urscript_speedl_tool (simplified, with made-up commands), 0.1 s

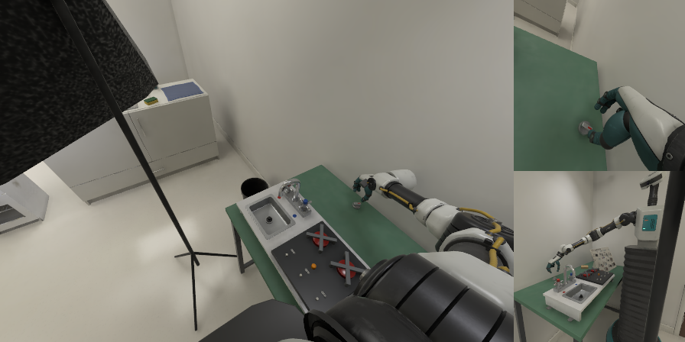R 448 681 556, -1 100 0, -6 0 100, 42, tips 15 18 124, 24 75 126, 6 75 125, -10 40 66, -22 39 59. Base. Head -30 44. Camera 1569, 0 70 72, 100 0 0

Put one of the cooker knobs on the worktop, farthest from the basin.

speedl(in_tool([-0.010, 0.005, 0.015, 0.00, 0.00, 0.00]), a=5)
rq_move(143)
set_thumb([0.000, 0.000, 0.000])
set_index([0.000, 0.000, 0.000])
set_middle([0.000, 0.000, 0.000])
set_ring([0.000, 0.000, 0.000])
set_little([0.000, 0.000, 0.000])
set_base([0.000, 0.000, 0.00])
set_head([0.00, 0.00])
